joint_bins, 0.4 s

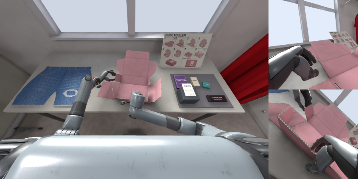R joints 15 26 -67 110 -8 -80 74, 415 0 21, -7 0 -100, 100 2 -7, 53, tips 17 12 124, 27 81 125, 6 82 124, -16 81 121. L joints 7 18 -1 87 82 -42 -36, 616 177 64, 28 -66 -69, -85 16 -50, 22, tips 17 -28 123, 25 -66 125, 6 -66 124, -14 -67 121. Torso joints 668. Base. Camera 115 0 669, 53 0 -85, 0 -100 0

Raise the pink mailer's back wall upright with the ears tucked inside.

128 128 128 128 128 128 128 159 128 128 128 128 128 128 128 127 129 128 128 128 111 121 108 165 67 149 173 59 128 128 128 128 128 128 128 128 128 128 128 128 128 128 128 128
